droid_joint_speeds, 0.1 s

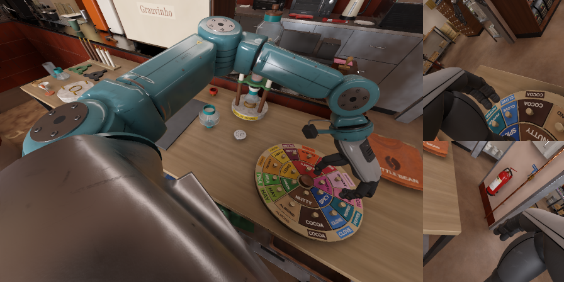R joints -5 49 49 139 55 -109 27, 328 -460 202, 0 0 -100, 94 -34 0, 96, tips 15 -12 123, 21 106 124, 4 106 125. L joints 104 23 -101 95 113 -48 -29, 448 -21 170, 0 0 -100, 3 100 0, 54, tips 15 -12 124, 24 -82 125, 6 -82 125. Torso joints 313. Base. Head 52 52. Camera 113 59 522, 39 49 -78, 78 -62 0

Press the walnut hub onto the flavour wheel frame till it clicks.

done
